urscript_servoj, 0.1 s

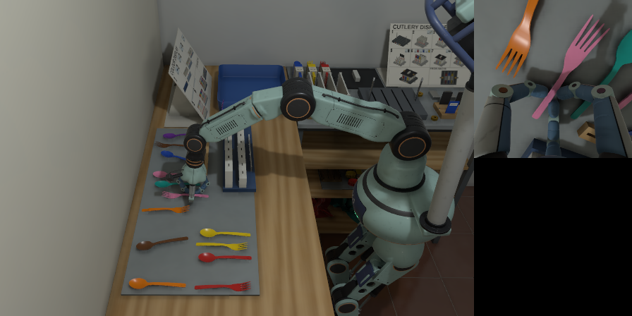R joints 2 60 59 4 50 85, 672 -13 857, 10 5 -99, 1 -100 -5, 15, tips 0 -17 132, 12 8 131, -13 9 131. Torso joints 303. Base. Camera 530 1086 1973, -1 -76 -65, -100 0 2
servoj([0.0381, 1.0433, 1.0248, 0.0742, 0.8770, 1.4820])
rq_move(227)
set_thumb([0.000, -0.017, 0.132])
set_index([0.012, 0.008, 0.131])
set_middle([-0.013, 0.009, 0.131])
set_torso([0.303])
set_base([0.000, 0.000, 0.0000])

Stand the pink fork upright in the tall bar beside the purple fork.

servoj([0.0383, 1.0424, 1.0259, 0.0741, 0.8765, 1.4815])
rq_move(203)
set_thumb([0.000, -0.022, 0.133])
set_index([0.019, 0.012, 0.131])
set_middle([-0.020, 0.012, 0.132])
